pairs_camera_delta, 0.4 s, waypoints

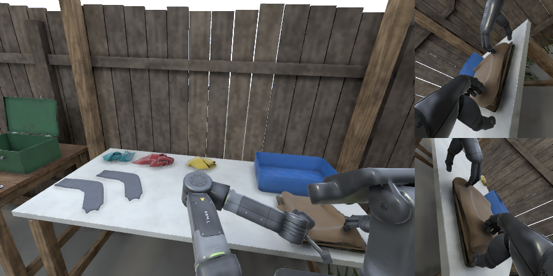R 565 373 711, 2 72 70, -60 -55 58, 63, tips 15 8 124, 21 87 125, 4 86 125, -12 86 122, -27 88 109. L 343 361 718, 2 72 69, -80 43 -42, 63, tips 15 -8 124, 21 -86 125, 4 -86 125, -13 -86 122, -27 -89 109. Base. Camera 641, 4 -94 -35

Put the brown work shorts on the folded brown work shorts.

R: position x=+16 y=-68 z=-22 rotation rx=-14.8 ry=+0.4 rz=+2.8 grip=-1 thumb thumb_x=+0 thumb_y=+0 thumb_z=+0 index index_x=+0 index_y=-1 index_z=+0 middle middle_x=+0 middle_y=+0 middle_z=+0 ring ring_x=+0 ring_y=+0 ring_z=+0 little little_x=+0 little_y=+0 little_z=+0 | L: position x=-17 y=-78 z=-18 rotation rx=-15.2 ry=+0.3 rz=+2.9 grip=+1 thumb thumb_x=+0 thumb_y=+0 thumb_z=+0 index index_x=+0 index_y=+0 index_z=+0 middle middle_x=+0 middle_y=+0 middle_z=+0 ring ring_x=-1 ring_y=+0 ring_z=+1 little little_x=-1 little_y=-1 little_z=+0 | base forward=+0 left=+0 turn_left=+0.0
